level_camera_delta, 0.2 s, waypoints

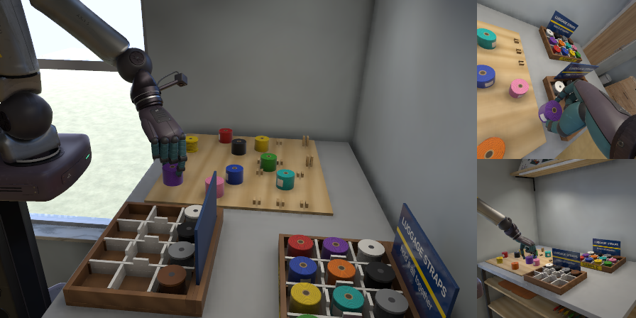R -141 356 743, 0 100 0, 65 0 -76, 26, tips 15 18 125, 15 74 126, 7 44 66, -10 40 59, -21 40 54. Base. Camera 455, 1 41 91, 100 -2 0

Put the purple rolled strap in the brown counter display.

R500493444500500500486t501507499i500493499m500500499r500501499l500500499
